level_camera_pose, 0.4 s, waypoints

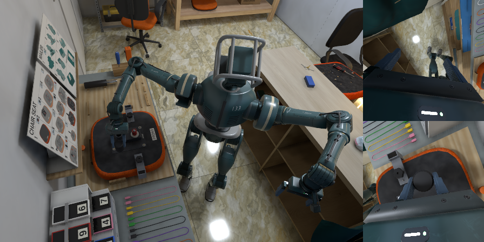R -260 1082 676, 5 87 -50, -99 0 -11, 46. L 510 891 339, 0 100 0, -95 0 32, 110. Base. Camera 1277, 6 78 62, 100 -7 0
R435770419505587450401500489046 L627723335500600500405500532110 B500500500

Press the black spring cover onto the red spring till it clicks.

R447764442530587460419500441036
